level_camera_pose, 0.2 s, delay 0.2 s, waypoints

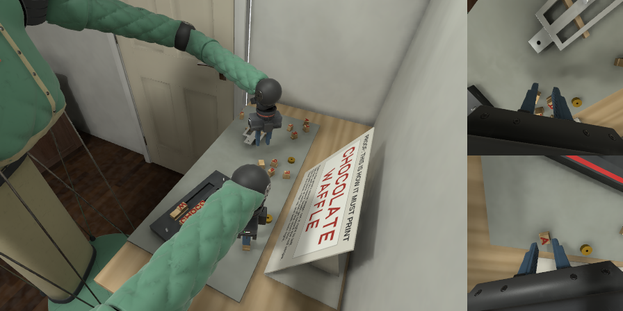R 39 638 378, 0 100 0, 9 0 100, 28. L 114 626 764, 0 100 0, 98 0 19, 28. Base. Camera 709, 0 67 74, 100 -1 0
R510659344500600500509500600028 L528657441500600500598500519028 B500500500

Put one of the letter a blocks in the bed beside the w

L548657466500600500587500550027
